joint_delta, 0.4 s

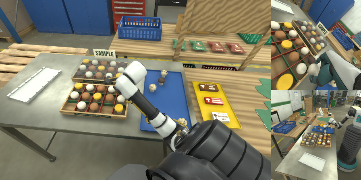R joints 10 26 122 8 -97 32, 444 -359 955, 0 -1 -100, 91 -42 0, 24, tips 15 18 124, 15 72 125, 7 44 67, -10 41 59, -22 41 53. Torso joints 369. Base. Head -43 46. Camera 61 -59 1471, 49 -47 -73, -68 -73 1

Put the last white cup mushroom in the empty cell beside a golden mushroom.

R547331507449475278486t501506499i501494499m500500500r500500501l501500500 B500500500 E501500
